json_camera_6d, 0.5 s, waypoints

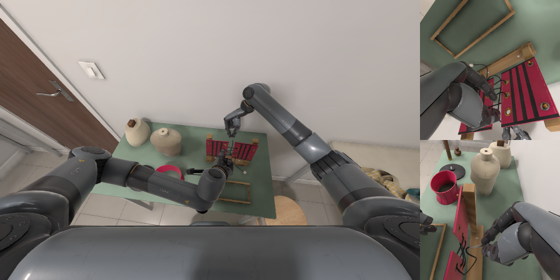R 107 -28 690, 4 89 45, -85 -20 48, 0, tips 16 40 123, 24 53 125, 6 45 65, -13 42 57. L 62 64 625, 21 -71 67, -30 -70 -65, 4, tips 17 -32 124, 25 -62 125, 6 -44 75, -13 -41 66. Head 0 56. Camera 1575, 0 -56 -83
{"right": {"position": [0.107, -0.028, 0.690], "rotation": [-0.523, 0.400, -0.753, -0.851, -0.201, 0.485], "gripper": 0.000, "thumb": [0.016, 0.040, 0.123], "index": [0.024, 0.053, 0.125], "middle": [0.006, 0.045, 0.065], "ring": [-0.013, 0.042, 0.057]}, "left": {"position": [0.062, 0.064, 0.625], "rotation": [-0.928, 0.062, 0.366, -0.303, -0.697, -0.650], "gripper": 0.004, "thumb": [0.017, -0.032, 0.124], "index": [0.025, -0.062, 0.125], "middle": [0.006, -0.044, 0.075], "ring": [-0.013, -0.041, 0.066]}, "head": [-0.001, 0.972]}

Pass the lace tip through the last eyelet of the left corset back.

{"right": {"position": [0.102, -0.001, 0.670], "rotation": [-0.620, 0.351, -0.701, -0.784, -0.303, 0.542], "gripper": 0.000, "thumb": [0.019, 0.047, 0.121], "index": [0.023, 0.044, 0.122], "middle": [0.006, 0.045, 0.065], "ring": [-0.013, 0.042, 0.057]}, "left": {"position": [0.078, 0.048, 0.639], "rotation": [-0.931, 0.058, 0.360, -0.295, -0.699, -0.652], "gripper": 0.005, "thumb": [0.017, -0.032, 0.124], "index": [0.025, -0.061, 0.125], "middle": [0.006, -0.044, 0.074], "ring": [-0.013, -0.041, 0.066]}, "head": [-0.001, 0.972]}
